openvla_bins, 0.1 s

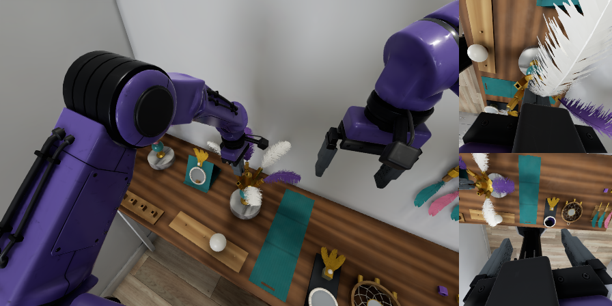R 220 36 369, 0 68 73, 97 18 -17, 94. L 31 59 684, 14 73 67, 48 -64 60, 5. Base. Camera 740, 0 -69 -73

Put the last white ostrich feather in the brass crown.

128 128 128 128 128 128 255 128 128 128 128 128 128 55 128 128 128
